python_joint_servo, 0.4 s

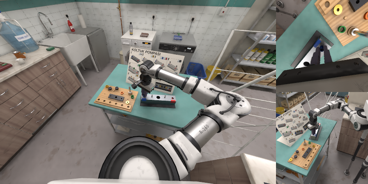R joints 64 94 -89 118 -85 89 -86, 670 -34 960, 0 1 -100, 65 76 1, 13. Torso joints 677. Camera 248 2 1466, 66 1 -75, 2 -100 0
arm.servo_j([1.114, 1.648, -1.547, 2.056, -1.485, 1.550, -1.495])
arm.gripper.move(0.013)
torso.move(0.677)

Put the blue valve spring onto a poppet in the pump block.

arm.servo_j([1.114, 1.641, -1.562, 2.058, -1.499, 1.540, -1.494])
arm.gripper.move(0.000)
